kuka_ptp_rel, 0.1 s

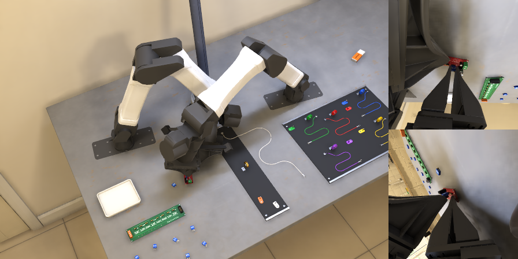R joints 77 21 126 51 144 21, 230 -131 13, 75 -36 -56, -51 23 -83, 0. L joints 66 40 72 50 80 -32, 248 -139 28, -3 -34 -94, 99 -17 3, 8. Camera 849 -293 1136, -55 16 -82, 31 95 -2

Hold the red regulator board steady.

L: PTP_REL {A1 0.00, A2 0.04, A3 -0.08, A4 0.07, A5 0.00, A6 0.00}
L: GRIP(4.6)
